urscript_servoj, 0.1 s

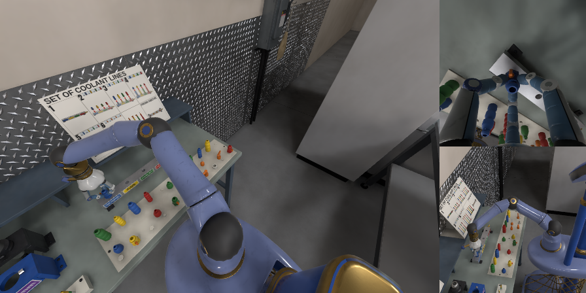R joints -163 -64 -117 78 -57 71 126, 594 159 65, 0 1 -100, 23 -97 -1, 19, tips 0 -18 145, 15 9 146, -15 8 144. Torso joints 531. Base. Camera -9 90 729, 43 -52 -74, -77 -64 0
servoj([-2.8430, -1.1158, -2.0488, 1.3649, -0.9943, 1.2446, 2.1996])
rq_move(221)
set_thumb([0.000, -0.018, 0.145])
set_index([0.015, 0.009, 0.146])
set_middle([-0.015, 0.008, 0.144])
set_torso([0.531])
set_base([0.000, 0.000, 0.0000])

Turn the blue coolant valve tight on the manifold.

servoj([-2.8512, -1.1199, -2.0517, 1.3485, -0.9923, 1.2566, 2.6900])
rq_move(248)
set_thumb([0.000, -0.001, 0.136])
set_index([-0.009, -0.004, 0.130])
set_middle([0.005, -0.003, 0.131])
set_base([0.000, 0.000, -0.0002])
